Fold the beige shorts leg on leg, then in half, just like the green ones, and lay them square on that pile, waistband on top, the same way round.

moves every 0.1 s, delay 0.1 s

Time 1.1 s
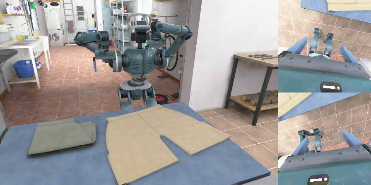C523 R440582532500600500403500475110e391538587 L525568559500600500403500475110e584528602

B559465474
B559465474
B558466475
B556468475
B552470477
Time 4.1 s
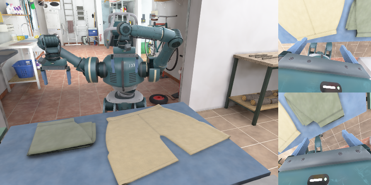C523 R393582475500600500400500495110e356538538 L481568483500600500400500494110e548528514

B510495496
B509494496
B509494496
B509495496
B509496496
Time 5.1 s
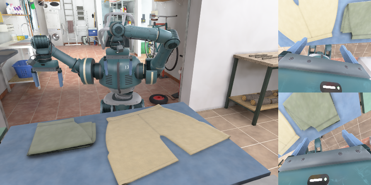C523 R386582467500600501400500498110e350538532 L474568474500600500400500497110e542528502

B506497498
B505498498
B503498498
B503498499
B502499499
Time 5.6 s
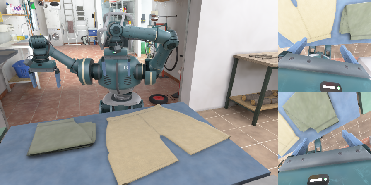C523 R383582465500600500400500499110e348538530 L472568471500600500400500498110e540528499

hold
hold
hold
hold
hold
hold
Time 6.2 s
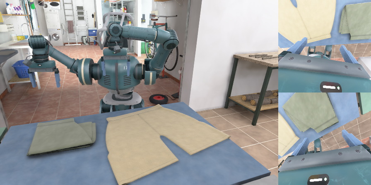C523 R383582465500600500400500499110e348538530 L471568471500600500400500498110e540528498

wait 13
L501502490498499500460
L502505479496499500460
L503508472494498500460
L503510469493498500460
L503511466493497499460e496504494
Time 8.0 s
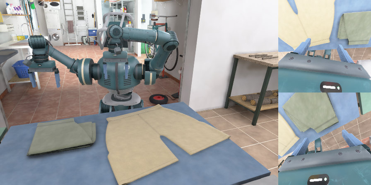C523 R383582465500600500400500499110e348538530 L473571462500600494400500496084e539529497

L504513463492497499500e495504494
L504515461492497500500e496507492
L505517459492497500500e496509490
L505519458491497499500e495509490
L505521457490497499500e495510489
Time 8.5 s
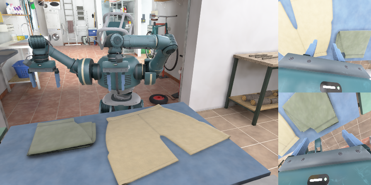C523 R383582465500600500400500499110e348538530 L475579441502598480400500490049e537533492

L505523457491497499500e495512488
L506525458492496499500e494513488
L506526459492496499500e493514488
L507527459491497499500e493516488
L507528461492497499500e492517488
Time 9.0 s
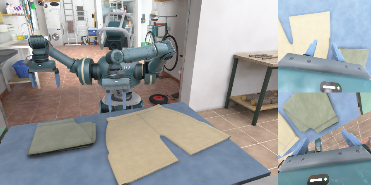C523 R383582465500600500400500499110e348538530 L478592418506593465401501484049e533540485

L507530462493496499500
L507532464493496499500
L506533466493497499500
L506533468493497499500
L506534470494497499500
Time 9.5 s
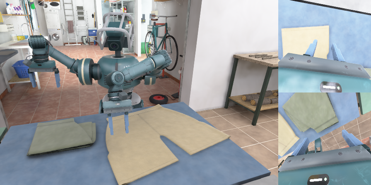C523 R383582465500600500400500499110e348538530 L483611397512587453403501477049e527553477

L505534473495497499500
L505532476495498499500
L505530479496498500500
L504528481497498500500
L504524484497498499500
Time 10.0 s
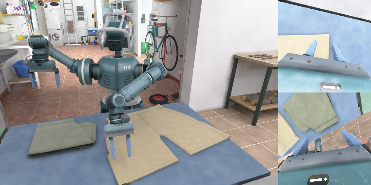C523 R383582465500600500400500499110e348538530 L486628384515584447404500472049e521566472

L503520487497499499500
L502511492
hold
hold
hold
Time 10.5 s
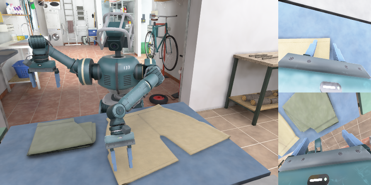C523 R383582465500600500400500499110e348538530 L487633380517582445404500471049e519571471

hold
R499501500
R497502501500502499500
R494504503500504498500
R491506505500505497500e492507509
R488509506500507496500e491509511
R487512507500509495500e488513513 L500501500
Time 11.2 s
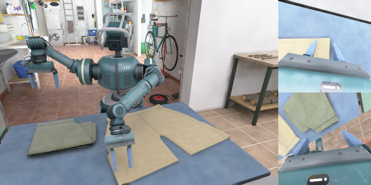C523 R380584466504600500400504505110e345542533 L487633380517582445404500471049e519571471

R487516508501510493500e486518514
R488520509501510492500e485522515 L500500500
R490523510501511491500e484526515
R494527511502511489500e484530514
R499530511503510488500e485534512
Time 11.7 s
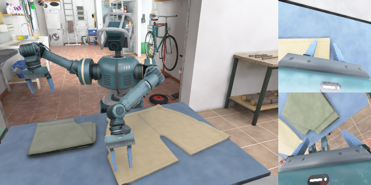C523 R374594471519598500405518524110e336555541 L487633380517582445404500471049e519571471

R506533510504509487500e486538509
R514534509505508485500e487542506
R523535507505506485500e489546501
R532533506506504485500e492547495
R537528503505501485500e496546487
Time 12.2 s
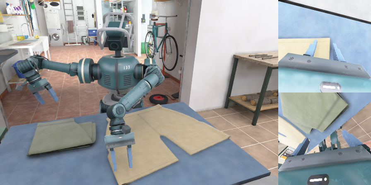C523 R381613476544590503417539539110e330578542 L487633380517582445404500471049e519571471

R538521498502497488500e499546481
R540515495500495490500e504543475
R545509493499492491500e508537468
R549507494499490493500e512532462
R552503496498488495500e514525460
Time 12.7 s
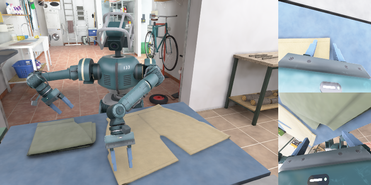C523 R401622475560580510423553535110e332596532 L487633380517582445404500471049e519571471

R554500500497487497500e518519457
R555498503497486499500e522511453
R553497506496485501500e525503452
R550497509494484503500e528497453
R547497512493484505500e531490454
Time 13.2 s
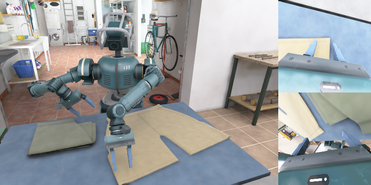C523 R430622475558578522419557512110e343605507 L487633380517582445404500471049e519571471

R542498514493485507500e532481457
R536500515492485509500e530477462
R530502516491486510500e533475466
R525504515491487511500e531471471
R519505513491489511500e532470476
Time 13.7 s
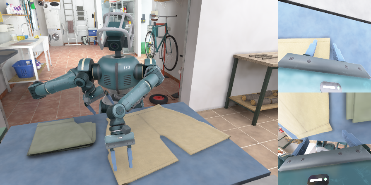C523 R452622483536590523411541478110e363592482 L487633380517582445404500471049e519571471

R515506511490490511500e529471481 Le500500500
R510507509490491511500e526472485
R507507507491492510500e525472489
R504507505492494509500e522476492
R502507504493495509500e520478494
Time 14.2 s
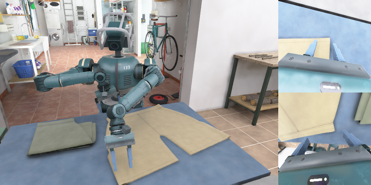C523 R458625488515598512411518458110e375580475 L487633380517582445404500471049e519571471

R500506502494495508500e517481496
R499504501495496506500e512485498
R499502500496498504500e508489499
R500502500497499503500
R500501500
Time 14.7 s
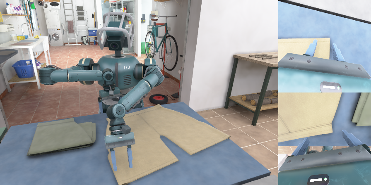C523 R458628489501600501413502451110e384570473 L487633380517582445404500471049e519571471

hold
hold
R500503500500500500460 L500502500
R500507500500500500460 L501504500
R500509500500500500460 L501506499
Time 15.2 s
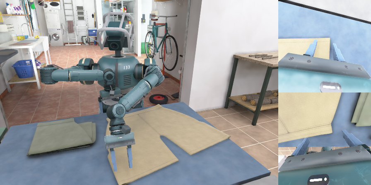C523 R458629489500600500413500450107e385570473 L487634380517582445404500471049e519571471

R500510500500500500460 L501506499
R500512500500500500460 L501506499
R499513501 L501507499
R499513500 L501508499
R500513500e500504499 L501508499500499500500
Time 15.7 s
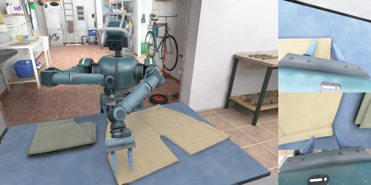C523 R458635489500600500413500450062e385573472 L488637380517582445404500471049e519573470

R500513500e499503499 L501507499
R500511500 L501506500
R500509500 L501505500
R500507500 L501504499
L501502499
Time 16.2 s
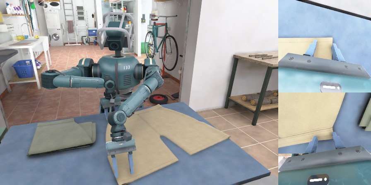C523 R458641489500600500413500450049e386576472 L488641380517582445404500471049e518575470

R500502500
hold
hold
hold
R500501500 L500502500
R500502500 L500503500
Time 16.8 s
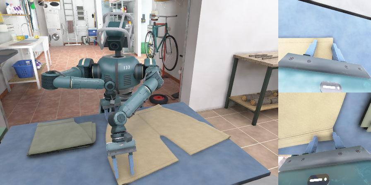C523 R458642489500600500413500450049e386577472 L488641379517582445404500471049e518576470

R500503500 L500504500
R500503500 L500503500
R500502500 L500504500
R500502500 L500503500
L500502500
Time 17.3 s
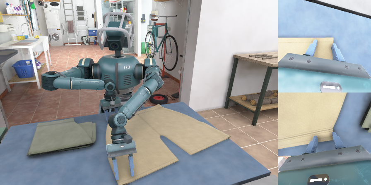C523 R458644489500600500413500450049e386578472 L488643379517582445404500471049e518577470

hold
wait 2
R500501500 L500501500
R500503500 L500503500
R500503500 L500504500
R500503500 L500504501
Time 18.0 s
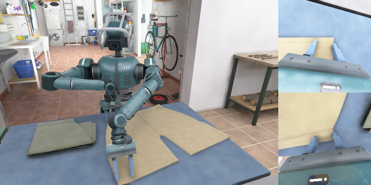C523 R458645489500600500413500450048e386578472 L488644379517582445404500470049e518577470

R500503500 L500505500
R500503500
R500503500500499500500
hold
hold
hold
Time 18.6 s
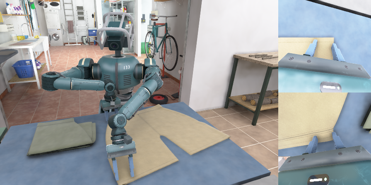C523 R458645489500600499413500450048e386578472 L488644379517582445404500470049e518577470

L500504500
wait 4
R500502500501500500490 L500505500500500501490
R500502500501500500490 L500504500500500501490
R499503500500500500490 L499504501501500501490
R499503500500500500490 L499505500501500500490
R499503500500500500490 L499505500501501500490
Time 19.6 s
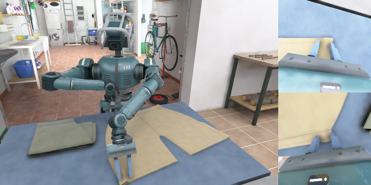C523 R458645489501600500413500450029e386578472 L488644379517582445405500470029e518577470

R499503500500500500490 L500504500501501500490
R499503500501500501490 L500505500500500501490
R499503500501500501490 L500505500500500501490
R499503500500500500491 L500505500501500500493
R499503500500500500495 L500504500501500500495
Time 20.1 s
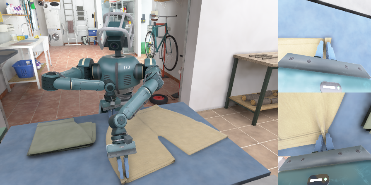C523 R458645489501600500413500450009e386578472 L488644379516581444404499471007e518577470

R499503500501500501495
L502505500
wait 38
R499504500
hold
R499503500
hold
hold
hold
hold
hold
hold
hold
hold
R499504500
hold
hold
R499501500500501500500 L502501501
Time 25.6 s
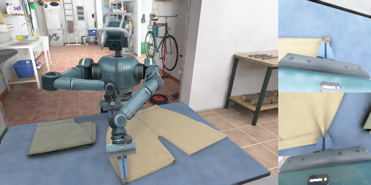C523 R458645489500600500414500450006e386578472 L488644379516581444404499471003e518577470

R500499501 L502496501501499499500
R501497501 L503491501e503498499
R501494501500501501500 L502486502e507497499
R501492501500502501500 L504485502501499500500
R502491501500502500500 L504484503
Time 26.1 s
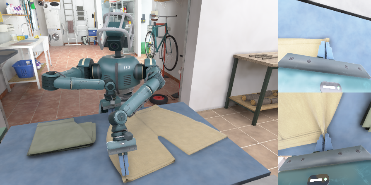C523 R459643489500600500413500451006e386577472 L489639380517582445405500470003e520576470

R502491501501502500500 L504482503500499500500
R503491502501502500500 L505481503500499500500
R503491502500502500500 L506480504500498500500
R503491501500502500500 L507480505
R503491502500503500500 L507479505
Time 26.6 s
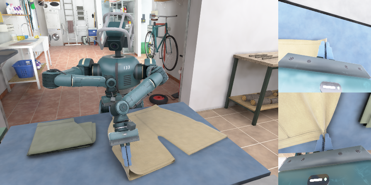C523 R460637490500600500411500455006e388574472 L492628382519582446405500467003e525568472

R503491502500503500500 L508479505500499500500
R504491502500502500500 L508479505
R504491502500502500500 L509479506500499500500
R504492502500503500500 L510480506
R504493502500503500500 L510480506500499500500
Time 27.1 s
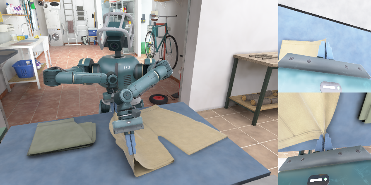C523 R462633491500600500409500459005e389572472 L496618385519582446406500466003e530562474

R503493502500503500500 L510482507
R503493502500503500500 L510483507500499499500
R503494501 L509484506
R503495501500502500500 L508485505500499500500
R503496502 L507487505
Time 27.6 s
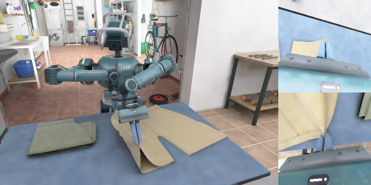C523 R464629492500600500407500463005e391570472 L501609389521582447406501465003e535556477

R502497502500502500500 L506490504
L504495502
hold
R500500500 L500500500
hold
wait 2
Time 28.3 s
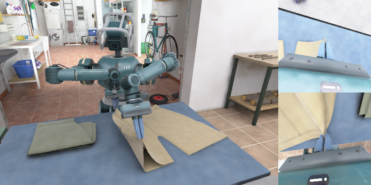C523 R465628492500600500406500465005e392569471 L503605390521582447407501464003e538553478

R500500500
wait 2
B499502503
B496507509
B493514518
B489520526
B486525533
B484530538
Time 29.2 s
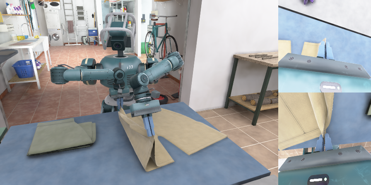C523 R475628496500600500409500459005e407569471 L520605396524582448409501459003e552553489

B483533543
B482534545
B481533545
B481532543
B483530540
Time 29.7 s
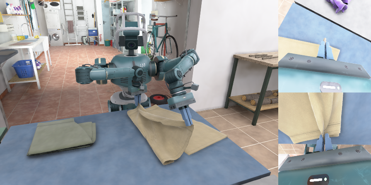C523 R500628508500600500416500446005e433569472 L559605416531582452416500446003e574553509

B486527535
B488522529
B491516521
B495510513
hold
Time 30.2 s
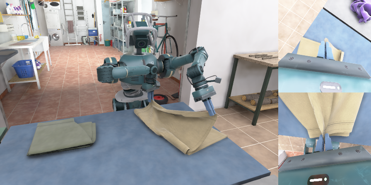C523 R519628520500600500423500437005e457569477 L589605436537582456423500436003e593553531

hold
hold
hold
hold
hold
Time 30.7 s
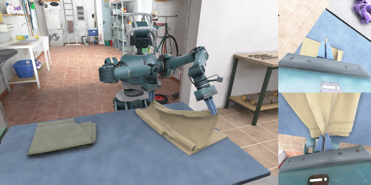C523 R520628521500600500423500436005e459569478 L590605438537582457424501436003e594553532

hold
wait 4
R500501501499500502500 L503503502498500502500
R501502501498501504500 L506507504497500504500
R502503502497502505500 L508510505496499505500
R501503502496502505500 L508512506495499506500
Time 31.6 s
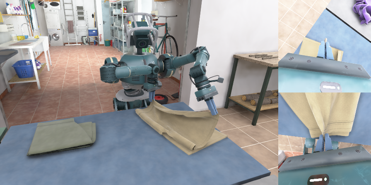C523 R520629521496600498423496437005e463568478 L592607439534582454424496435003e598554535

R501503502496502506500 L509513507494499507500
R501504503496502507500 L510514507493499508500
R501505503496502508500 L510516506493499508500
R502505502496502507500 L510516506493499508500
R501505502496502507500 L509517507493499509500
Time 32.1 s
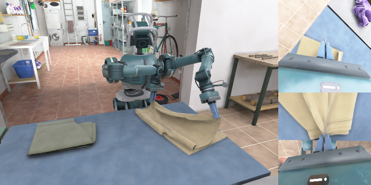C523 R521631523484598491422481441005e473566482 L597615442524580445427478435003e609558543

R501506503496502508500 L509517507493500509500
R501506503495503508500 L508517506493499508500
R501506503495503508500 L506518505493499508500
R501505502495502508500 L505518504493499508500
R501505502496502507500 L505517504493499508500
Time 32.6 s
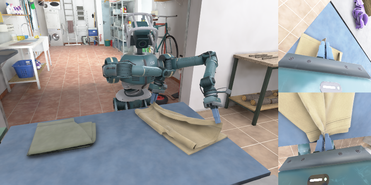C523 R522634524470594483423465447005e483566486 L601624445513575435433459439003e618566550

R500506502496502507500 L505516503493499507500
R500506502497502507500 L504516503494499506500
R501506502497502506500 L503515503494499506500e507511507
R501505502497502505500 L502514503495499506500
R500505502497502505500 L502513502496499505500
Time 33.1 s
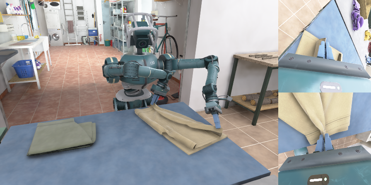C523 R522637525459589479425454452005e490567490 L603632447507568427439445443003e622571554

R500504501497502505500 L502512501496500505500
R500504501498502504500 L501510501496500504500
R500503501499501503500 L501507501497499503500
R499502501499500502500 L500504500
L500502500
